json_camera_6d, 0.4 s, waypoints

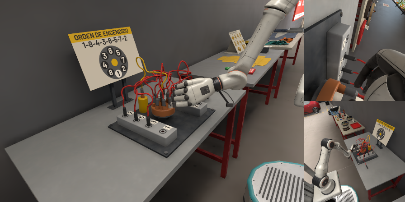R 109 -1 872, -69 14 71, -65 31 -69, 16, tips 24 40 154, 24 93 156, 9 62 105, -14 57 93, -31 55 84. Base. Camera 1328, -7 -90 -43
{"arm": {"position": [0.109, -0.001, 0.872], "rotation": [0.321, 0.940, 0.118, -0.652, 0.310, -0.692], "gripper": 0.016, "thumb": [0.024, 0.040, 0.154], "index": [0.024, 0.093, 0.156], "middle": [0.009, 0.062, 0.105], "ring": [-0.014, 0.057, 0.093], "little": [-0.031, 0.055, 0.084]}, "base": [0.000, 0.000, 0.000]}

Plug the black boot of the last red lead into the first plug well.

{"arm": {"position": [0.179, -0.011, 0.830], "rotation": [0.372, 0.926, 0.066, -0.615, 0.299, -0.730], "gripper": 0.016, "thumb": [0.024, 0.040, 0.154], "index": [0.024, 0.093, 0.156], "middle": [0.009, 0.062, 0.106], "ring": [-0.014, 0.057, 0.094], "little": [-0.030, 0.055, 0.084]}, "base": [0.000, 0.000, 0.000]}
